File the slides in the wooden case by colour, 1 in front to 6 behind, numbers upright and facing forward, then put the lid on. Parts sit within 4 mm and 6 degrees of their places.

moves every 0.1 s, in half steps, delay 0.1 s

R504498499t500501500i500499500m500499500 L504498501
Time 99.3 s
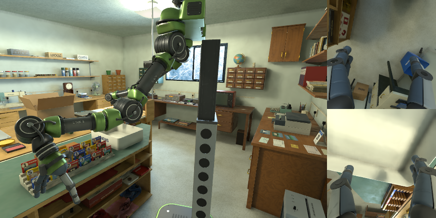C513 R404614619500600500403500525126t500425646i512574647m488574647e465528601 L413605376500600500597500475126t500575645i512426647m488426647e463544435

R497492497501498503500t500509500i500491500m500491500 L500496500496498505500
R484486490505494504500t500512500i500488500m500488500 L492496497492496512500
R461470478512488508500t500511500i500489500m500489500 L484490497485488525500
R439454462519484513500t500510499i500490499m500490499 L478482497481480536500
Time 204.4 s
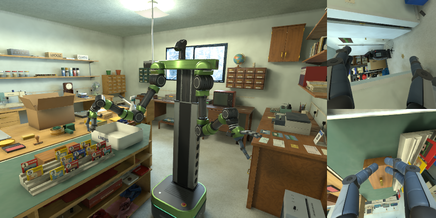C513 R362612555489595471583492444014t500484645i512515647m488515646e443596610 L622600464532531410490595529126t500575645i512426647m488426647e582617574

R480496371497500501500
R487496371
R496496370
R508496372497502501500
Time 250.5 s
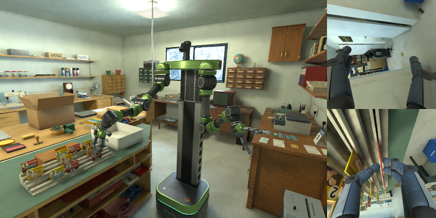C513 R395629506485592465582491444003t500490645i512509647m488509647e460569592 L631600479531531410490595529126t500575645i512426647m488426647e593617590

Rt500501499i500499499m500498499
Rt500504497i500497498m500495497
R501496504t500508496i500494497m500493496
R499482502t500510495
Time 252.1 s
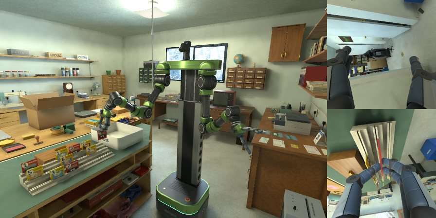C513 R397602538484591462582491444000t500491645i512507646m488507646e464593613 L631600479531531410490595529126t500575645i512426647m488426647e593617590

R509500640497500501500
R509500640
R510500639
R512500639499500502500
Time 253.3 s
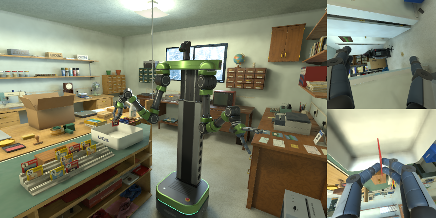C513 R402601610482589458583491444000t500492645i512507646m488507646e478614652 L631600479531531410490595529126t500575645i512426647m488426647e593617590

R512498639
R513496637497500501500
R511498637
R511498637499500502500
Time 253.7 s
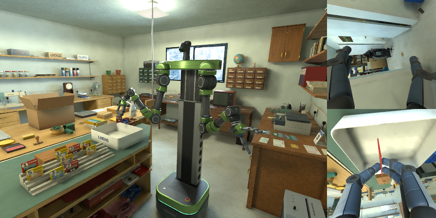C513 R404601637481588457583491445000t500492645i512507646m488507646e484616661 L631600479531531410490595529126t500575645i512426647m488426647e593617589

R513498637499502502500
R513498637499502504500
R513498637
R513498637497500501500
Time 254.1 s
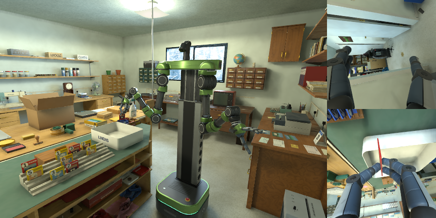C513 R405600657480587456583491444000t500492645i512507646m488507646e486616666 L631600479531531410490595529126t500575645i512426647m488426647e593617589

R512498639497500501500
R512498639
R512498639499500502500
R513502637499500502500
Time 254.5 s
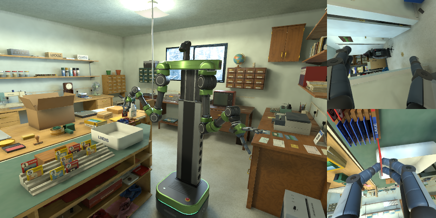C513 R407600684479586454583491445000t500492645i512507646m488507646e483615673 L631600479531531410490595529126t500575645i512426647m488426647e593617589

R513510631499500502500
R509544604499500502500
R505572573
R502582537
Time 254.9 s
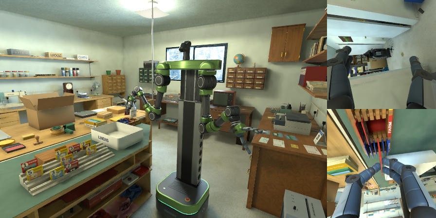C513 R408604702478586453583491445000t500492645i512507646m488507646e484614678 L631600479531531410490595529126t500575645i512426647m488426647e593617589

R499566515
R498542499
R497522497
hold
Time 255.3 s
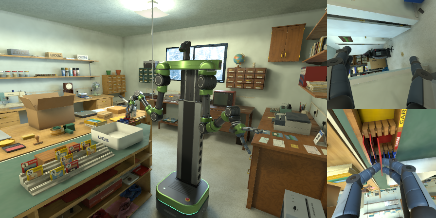C513 R408615705478586454583491445000t500492645i512507646m488507646e488616675 L631600479531531410490595529126t500575645i512426647m488426647e593617589

hold
hold
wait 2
R503498499
R503500497
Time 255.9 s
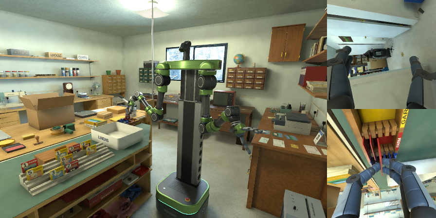C513 R407616705478586454583492445000t500492645i512507646m488507646e488616675 L631600479531531410490595529126t500575645i512426647m488426647e593617589

hold
hold
hold
R500506500499496502500
R500514500499494502500
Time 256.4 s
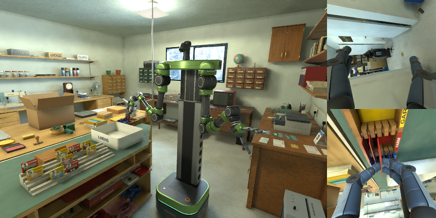C513 R408616704478586454583492445000t500492645i512507646m488507646e488616674 L631600479531531410490595529126t500575645i512426647m488426647e593617589

R500520500499494502500
R502520501
R503518503
R506514506
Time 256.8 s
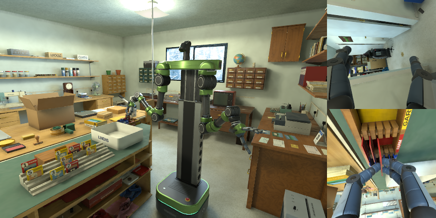C513 R408619704479586453585492448000t500492645i512507646m488507646e490616673 L631600479531531410490595529126t500575645i512426647m488426647e593617589

R504510506501500498500
R502510501504500495500
R499516496508500494500
R498520493513500494500
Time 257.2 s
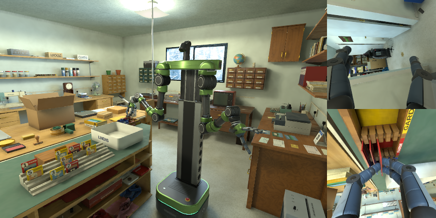C513 R408621705480586454585491447000t500492645i512507646m488507646e490616673 L631600479531531410490595529126t500575645i512426647m488426647e593617589

R497522490515500494500
R496520488516500495500
R497518490514500496500
R498516493510500495500
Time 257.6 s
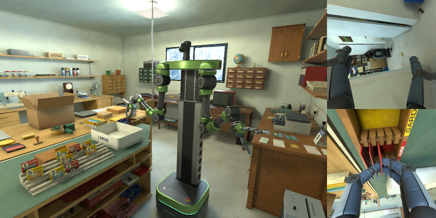C513 R407625703483591462584493447000t500492645i512507646m488507646e492617670 L631600479531531410490595529126t500575645i512426647m488426647e593617589

hold
hold
hold
hold
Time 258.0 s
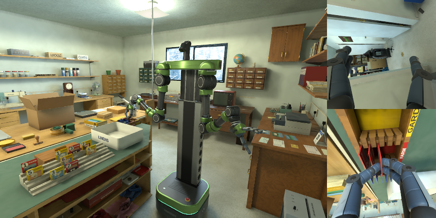C513 R407627703485592465584494447000t500491645i512507646m488507646e492617670 L631600479531531410490595529126t500575645i512426647m488426647e593617589

Rt500506498i500496499m500494498
R500498500t500502499i500499499m500498499
R500496500t500499500i500501500m500501500
R502492501
R502478501t500499500i500501500m500502500
R500464494t500498500i500503500m500503500
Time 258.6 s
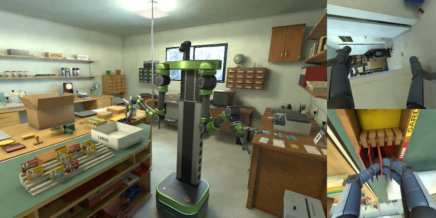C513 R407626702485592465584493447002t500490645i512508646m488508647e491617670 L631600479531531410490595529126t500575645i512426647m488426647e593617589

R493454464t500496500i500504500m500504500
R486454428503500499500i500504500m500505500
R479464394i500504500
R477478376
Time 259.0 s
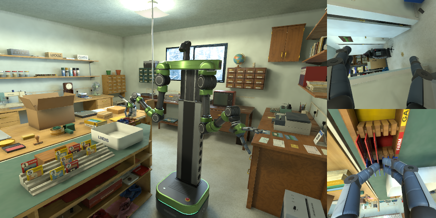C513 R405619695485593466584494446009t500486645i512512646m488512647e489616669 L631600479531531410490595529126t500575645i512426647m488426647e593617589

R475488369501500498500t500499500
R475490367
R475490369501502498500
R475492369
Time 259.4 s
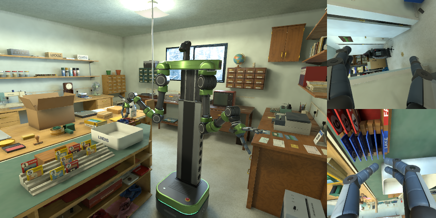C513 R401617672486593467584494446012t500485645i512514646m488514647e490617666 L631600479531531410490595529126t500575645i512426647m488426647e593617589

R475492369
R475492369501500498500
R475492369
R475490369501500498500
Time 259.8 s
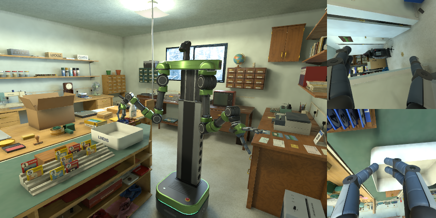C513 R397616649487594468584493445012t500485645i512514646m488514647e485616662 L631600479531531410490595529126t500575645i512426647m488426647e593617589

R475490369
R475490369501502498500
R475492369
R475492369
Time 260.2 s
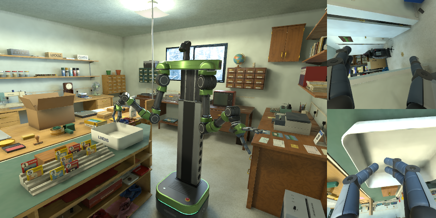C513 R392614626487594469583493445012t500485645i512514646m488514647e477614654 L631600479531531410490595529126t500575645i512426647m488426647e593617589

R475492369501500498500
R475490369
R473490368501500498500
R475490369
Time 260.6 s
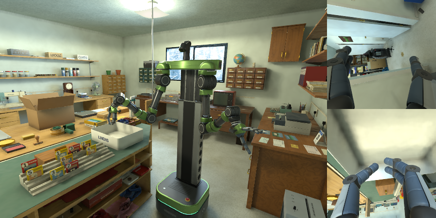C513 R388613602488595470583493444012t500485645i512514646m488514647e468609643 L631600479531531410490595529126t500575645i512426647m488426647e593617589

R475490369501502498500
R475490369
R475490369
R475490369500500500500
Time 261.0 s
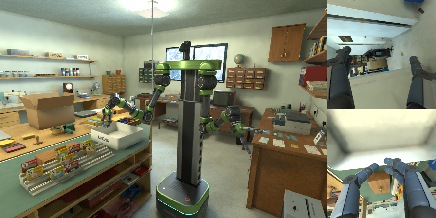C513 R383612579489595471582492444012t500485645i512514646m488514647e460601630 L631600479531531410490595529126t500575645i512426647m488426647e593617590

R475490369501500498500
R475490369
R475490369
R474490371500502500500
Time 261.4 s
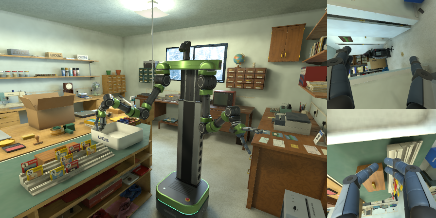C513 R378610553490595472582491444012t500485645i512514646m488514647e454589616 L631600479531531410490595529126t500575645i512426647m488426647e593617590

R476490371
R476490378501502498500
R482492403
R487494432500500500500
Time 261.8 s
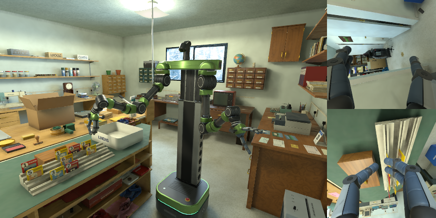C513 R375609533491596473582491443012t500485645i512514646m488514647e448570601 L631600479531531410490595529126t500575645i512426647m488426647e593617590

R494496466
hold
hold
R499500504
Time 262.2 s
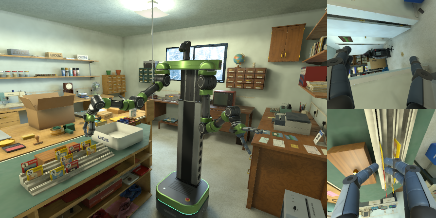C513 R373609526491596473582491443012t500485645i512514646m488514647e447565598 L631600479531531410490595529126t500575645i512426647m488426647e593617590

hold
hold
R501498503 B501500500
B508500500
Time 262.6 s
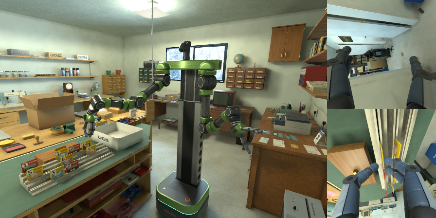C513 R373609526491596473582491443012t500485645i512514646m488514647e447565598 L631600479531531410490595529126t500575645i512426647m488426647e593617590

B520500501
B533501501
B541501501
B543501501
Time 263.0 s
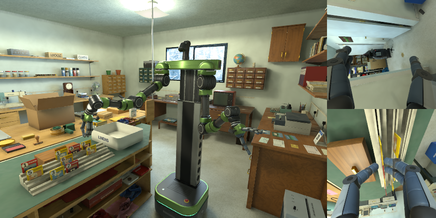C513 R369608519491596472582491443012t500485645i512514646m488514647e440564588 L627600472531531410490595529126t500575645i512426647m488426647e586617580

B537501501
B526501501
B512500500
hold
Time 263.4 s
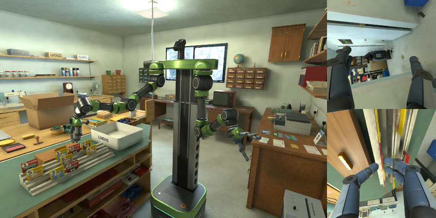C513 R360610505491596473582491443012t500485645i512514646m488514647e434566579 L618600458531531410490595530126t500575645i512426647m488426647e580617571

hold
hold
hold
hold
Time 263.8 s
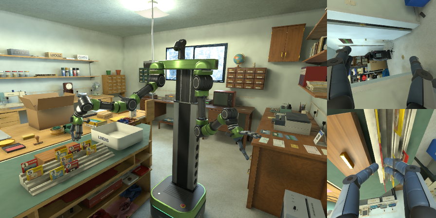C513 R361608508491596472582491443012t500485645i512514646m488514647e434565579 L619600461531531410490595529126t500575645i512426647m488426647e580617571

hold
hold
hold
hold
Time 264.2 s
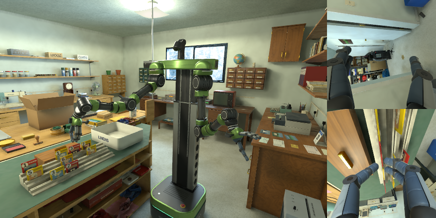C513 R360609506491596473582491443012t500485645i512514646m488514647e434565579 L619600460531531410490595529126t500575645i512426647m488426647e580617571

hold
hold
R503514499
R503526499
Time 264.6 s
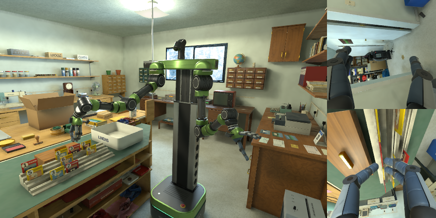C513 R360609506491596473582491443012t500485645i512514646m488514647e434565579 L619600460531531410490595529126t500575645i512426647m488426647e580617571

R504540499
R504542501t500504500i500497500m500496500
R504538501i500496500m500495500
R501526503t500504500m500495500
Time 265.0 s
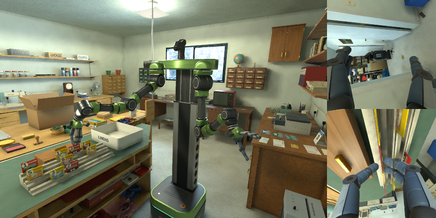C513 R361616506491596473582491443010t500486645i512513646m488513647e435566579 L619600460531531410490595529126t500575645i512426647m488426647e580617571

R501514503t500504500i500496500m500495500
Rt500504500i500496500m500495500
Rt500504500i500496500m500495500
R501498503t500499500i500496500m500499499
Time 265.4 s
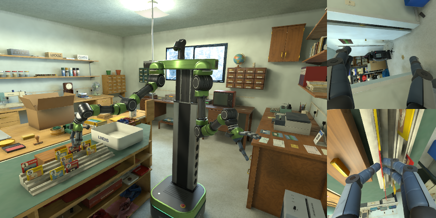C513 R361618506491596472582491443001t500490645i512509646m488508647e435566579 L619600460531531410490595529126t500575645i512426647m488426647e580617571

Rt500501500i500501500m500498499
R501496503t500505498i500498499m500495498
R501482503t500509496i500496498m500493497
R501462503t500511495i500493497m500491496
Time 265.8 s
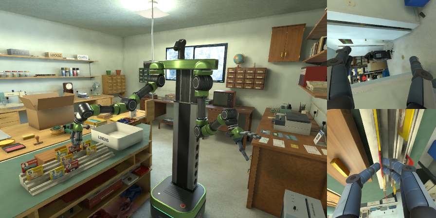C513 R361618506491596473582491443000t500491646i512508646m488508647e435566579 L619600460531531410490595529126t500575645i512426647m488426647e580617571

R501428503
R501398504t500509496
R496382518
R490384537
